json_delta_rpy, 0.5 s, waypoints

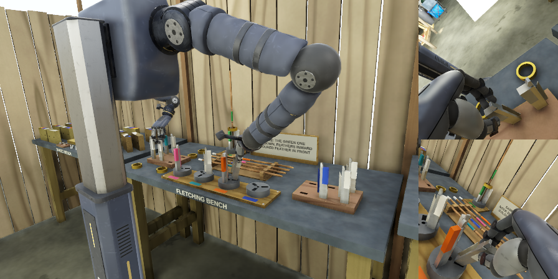R 342 -162 906, 23 42 -88, 74 51 44, 6, tips 15 36 124, 23 57 125, 6 57 125, -10 43 56, -22 41 51. L 383 393 893, 0 0 -100, 100 7 0, 19, tips 15 -29 124, 24 -64 125, 7 -64 125, -10 -41 66, -22 -39 60. Base. Camera -421 -744 1221, 70 67 -24, 68 -73 -6

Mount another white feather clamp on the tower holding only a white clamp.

{"right": {"position": {"x": 17.3, "y": 5.2, "z": 2.7}, "rotation": {"roll": -6.3, "pitch": 9.4, "yaw": -0.6}, "grip": 0.00, "thumb": {"thumb_x": 3.0, "thumb_y": 22.9, "thumb_z": -9.9}, "index": {"index_x": -1.0, "index_y": -11.7, "index_z": -4.7}, "middle": {"middle_x": -0.9, "middle_y": -11.4, "middle_z": -5.5}, "ring": {"ring_x": -0.4, "ring_y": -0.5, "ring_z": -0.4}, "little": {"little_x": 0.4, "little_y": 0.0, "little_z": -0.1}}, "left": {"position": {"x": 0.0, "y": 0.4, "z": -8.7}, "rotation": {"roll": 0.0, "pitch": -0.2, "yaw": 0.0}, "grip": 0.00, "thumb": {"thumb_x": 0.1, "thumb_y": -7.8, "thumb_z": 0.0}, "index": {"index_x": 0.0, "index_y": 8.2, "index_z": 0.1}, "middle": {"middle_x": -0.5, "middle_y": 8.2, "middle_z": 0.1}, "little": {"little_x": 0.3, "little_y": 0.0, "little_z": 0.1}}}
